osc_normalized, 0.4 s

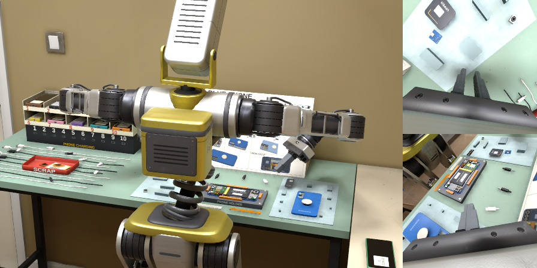R 404 -226 77, -45 62 -64, 81 58 0, 0. L 410 225 62, -8 -5 -100, -56 83 0, 19. Base. Camera -1453 -405 871, 91 22 -34, 24 -97 1

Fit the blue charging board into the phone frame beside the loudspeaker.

[0.000, 0.000, 0.000, 0.000, 0.000, 0.000, 1.00, 0.025, -0.505, -0.036, 0.052, -0.111, -0.661, 0.66, 0.000, 0.000, 0.000]
